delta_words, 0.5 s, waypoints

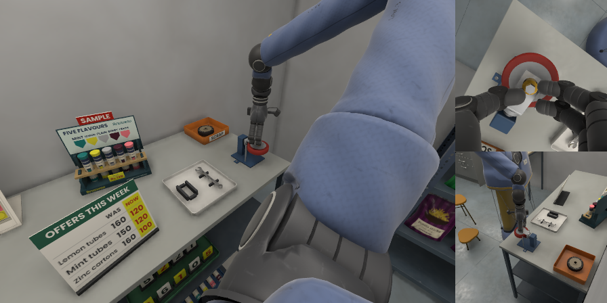R 132 454 755, 1 100 0, -30 0 -95, 14, tips 0 -19 159, 15 18 160, -15 17 160. Base. Head -62 34. Camera 580, 0 56 83, 100 0 0

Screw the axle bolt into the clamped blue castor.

R right 2 near 7 ccw 57 open 1t500500500i500500500m500500500 E500500
